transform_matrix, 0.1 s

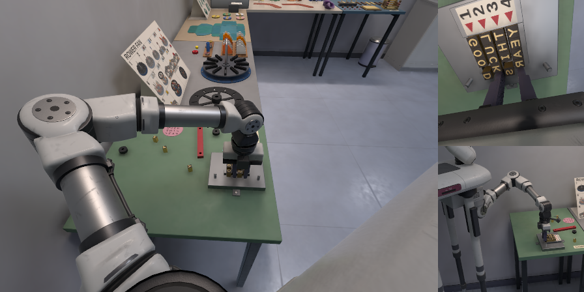R 536 -296 47, -1 1 -100, -56 -83 0, 23. Base. Camera 239 -41 574, 60 -35 -72, -51 -86 0
matrix: 0.829 -0.558 -0.013 0.536 -0.558 -0.830 0.008 -0.296 -0.015 0.001 -1.000 0.047; gripper: 0.023
base: 0.000 0.000 0.000

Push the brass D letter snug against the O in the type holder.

matrix: 0.829 -0.559 -0.013 0.532 -0.559 -0.829 0.006 -0.292 -0.014 0.002 -1.000 0.047
